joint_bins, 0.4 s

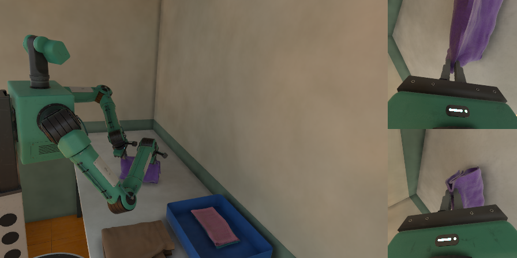R joints 30 19 -39 103 -148 73 94, 628 -37 145, 48 43 -76, -57 -51 -65, 8. L joints 87 18 -118 115 53 -95 56, 503 105 143, 44 39 -81, -61 -53 -59, 11. Torso joints 743. Base. Camera -173 -1333 889, 61 73 -32, 79 -61 11

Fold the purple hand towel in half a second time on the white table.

137 117 125 110 126 124 125 13 126 139 129 121 121 135 114 16 128 128 128 128
